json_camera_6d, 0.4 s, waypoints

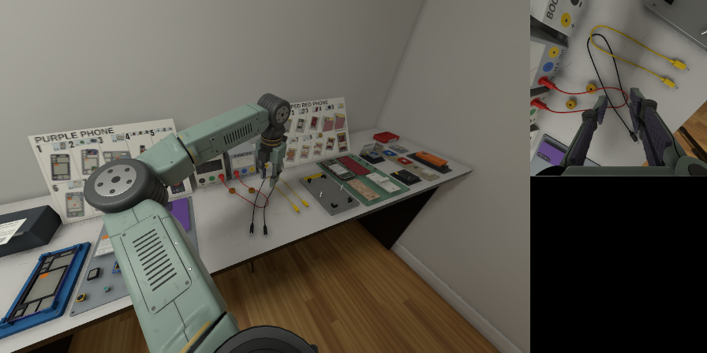R 13 2 634, -4 72 69, 81 43 -40, 36. Base. Camera 1320, 0 -80 -61
{"arm": {"position": [0.013, 0.002, 0.634], "rotation": [0.585, -0.546, 0.600, 0.810, 0.426, -0.402], "gripper": 0.036}, "base": [0.000, 0.000, 0.000]}

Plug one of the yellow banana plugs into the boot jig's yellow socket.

{"arm": {"position": [0.077, 0.025, 0.621], "rotation": [-0.017, -0.519, 0.855, 0.999, -0.048, -0.009], "gripper": 0.036}, "base": [0.000, 0.000, 0.000]}
